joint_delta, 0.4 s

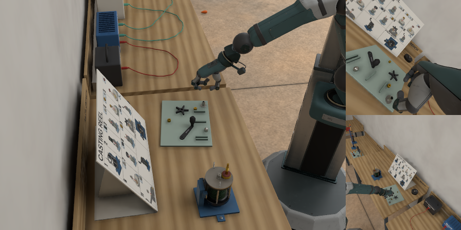R joints 66 14 109 17 0, 300 -510 98, 3 -6 -100, 40 -91 6, 17, tips 17 24 106, 17 69 108, 6 43 74. Torso joints 476. Base. Camera 1394 -198 969, -69 -28 -66, -38 92 0

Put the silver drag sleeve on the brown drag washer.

R517551497489500499t500500500i500500500m500500500 B500500500
